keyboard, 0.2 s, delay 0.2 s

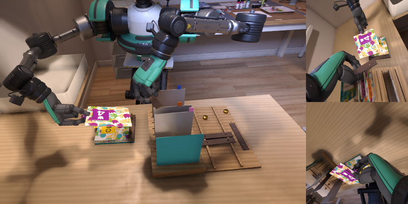R -245 433 458, 93 30 20, -25 93 -26, 0, tips 15 40 123, 24 52 125, 6 52 125, -10 42 56, -22 42 50. L -20 360 466, 18 98 5, 87 -18 46, 17, tips 15 -30 124, 24 -62 125, 6 -63 125, -10 -42 56, -22 -42 51. Base. Camera 570, -2 64 77, 100 3 0

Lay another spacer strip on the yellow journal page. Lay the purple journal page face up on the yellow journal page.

R> a6 f14 w16 i4 e4 l4 thumb -1 -1 1 L> a10 f29 s2 i1 e7 l1 x15
